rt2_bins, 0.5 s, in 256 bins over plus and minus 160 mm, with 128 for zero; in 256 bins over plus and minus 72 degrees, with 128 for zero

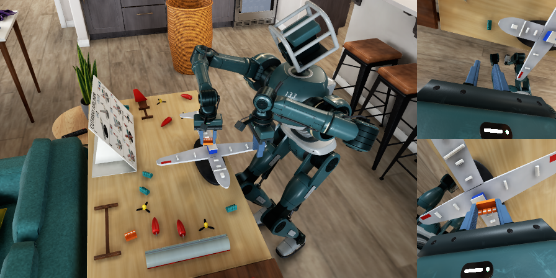R 454 -27 164, -1 0 -100, 89 -46 0, 39. L 404 230 288, 1 0 -100, -26 -96 0, 29. Base. Camera 995 914 1069, -39 -67 -64, -87 50 1

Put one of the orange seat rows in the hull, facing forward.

0 132 194 107 128 127 146 190 128 128 128 128 128 128 188 128 128 128
